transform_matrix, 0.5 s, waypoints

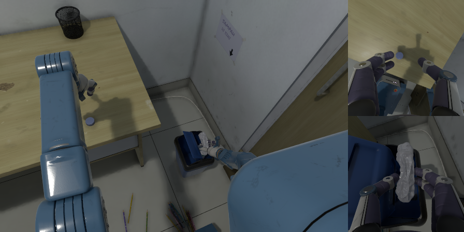R 668 -375 305, 73 8 -68, -7 -98 -18, 28, tips 0 -23 145, 12 23 146, -12 23 146. L 738 156 881, 33 -4 -94, 42 -89 19, 50, tips 0 34 146, 12 -33 146, -12 -33 146. Camera 249 102 1500, 46 -27 -85, -38 -92 9
right matrix: 0.683 -0.067 0.727 0.668 -0.177 -0.981 0.076 -0.375 0.708 -0.180 -0.682 0.305; gripper: 0.028; thumb: 0.000 -0.023 0.145; index: 0.012 0.023 0.146; middle: -0.012 0.023 0.146
left matrix: 0.846 0.418 0.330 0.738 0.456 -0.889 -0.044 0.156 0.275 0.188 -0.943 0.881; gripper: 0.050; thumb: 0.000 0.034 0.146; index: 0.012 -0.033 0.146; middle: -0.012 -0.033 0.146

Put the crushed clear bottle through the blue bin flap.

right matrix: 0.682 -0.068 0.728 0.668 -0.178 -0.981 0.075 -0.374 0.710 -0.181 -0.681 0.305; gripper: 0.036; thumb: 0.000 -0.028 0.145; index: 0.012 0.027 0.146; middle: -0.012 0.027 0.146
left gripper: 0.051; index: 0.012 -0.034 0.146
